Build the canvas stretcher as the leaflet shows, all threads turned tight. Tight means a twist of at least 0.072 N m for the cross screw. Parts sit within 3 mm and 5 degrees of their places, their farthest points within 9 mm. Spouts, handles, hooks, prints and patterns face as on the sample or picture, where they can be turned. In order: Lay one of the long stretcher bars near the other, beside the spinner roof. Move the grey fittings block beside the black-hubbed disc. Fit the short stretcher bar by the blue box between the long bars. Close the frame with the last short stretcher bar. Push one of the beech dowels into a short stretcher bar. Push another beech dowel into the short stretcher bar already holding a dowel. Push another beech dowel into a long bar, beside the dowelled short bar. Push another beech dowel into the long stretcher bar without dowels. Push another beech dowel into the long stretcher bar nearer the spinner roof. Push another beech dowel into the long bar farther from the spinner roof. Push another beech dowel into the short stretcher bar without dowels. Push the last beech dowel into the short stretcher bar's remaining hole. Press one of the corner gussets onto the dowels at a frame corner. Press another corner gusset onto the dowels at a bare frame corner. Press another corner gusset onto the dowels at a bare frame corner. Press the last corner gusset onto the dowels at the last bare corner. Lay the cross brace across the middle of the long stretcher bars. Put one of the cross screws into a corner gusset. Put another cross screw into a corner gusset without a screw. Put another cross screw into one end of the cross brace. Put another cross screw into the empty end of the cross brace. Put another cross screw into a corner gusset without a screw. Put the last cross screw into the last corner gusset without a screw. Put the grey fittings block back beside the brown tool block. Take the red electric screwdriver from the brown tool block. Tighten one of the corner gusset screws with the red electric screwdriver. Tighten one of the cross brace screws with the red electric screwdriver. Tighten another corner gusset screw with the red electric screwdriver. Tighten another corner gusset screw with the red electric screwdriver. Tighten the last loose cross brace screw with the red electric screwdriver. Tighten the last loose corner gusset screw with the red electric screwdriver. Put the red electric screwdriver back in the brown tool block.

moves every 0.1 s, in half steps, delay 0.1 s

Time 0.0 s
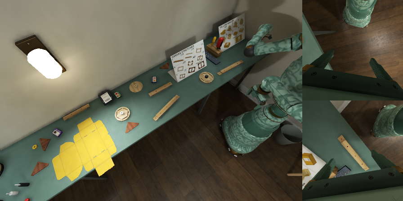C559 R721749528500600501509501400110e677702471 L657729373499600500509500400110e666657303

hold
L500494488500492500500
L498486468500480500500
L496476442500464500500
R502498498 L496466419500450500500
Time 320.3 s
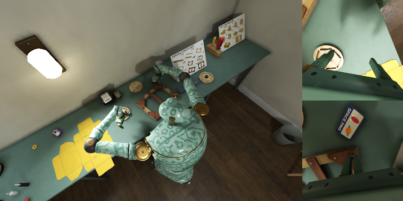C559 R494794478501600500569499572008e547725432 L414781362500600501475501403108e388711296

R502500500502500502500
R502504500509500503500
R502506500513500506500
R502508500514500508500
R502508500512500508500
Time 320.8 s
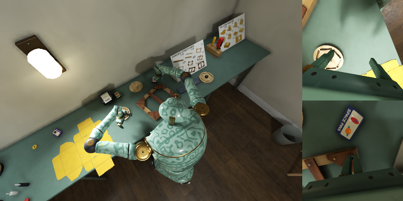C559 R494795478500600505569496572008e551725432 L414781362500600501475501403108e388711296

R502510498
R500510498
R500510500
R500510500
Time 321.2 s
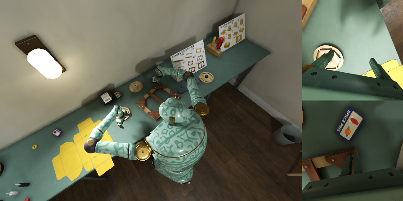C559 R494798478496599511569495572008e555725433 L414780362500600501475501403108e388711296

R502510500
R502512498
R502512498
R502510500
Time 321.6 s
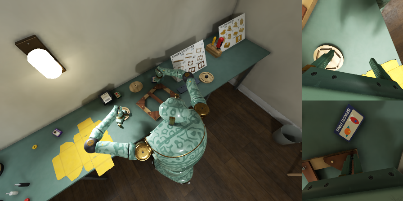C559 R494800478496599510569495572008e554727433 L414780362500600501475501403108e388711296

hold
hold
R500500500502500500514
hold
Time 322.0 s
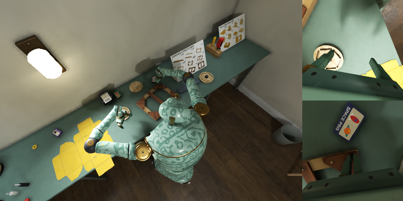C559 R494801478496599510569495572008e554728433 L414780362500600501475501403108e388711296

hold
hold
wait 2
R504478499
R512456500498498498500
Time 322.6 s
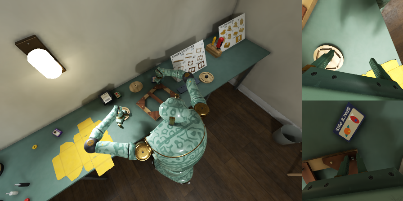C559 R494801478496599511569494572022e555728433 L414780362500600501475501403108e388711296

R538440499498490498500
R567442498497484496500
R593458497497486496500
R607478497495488497500
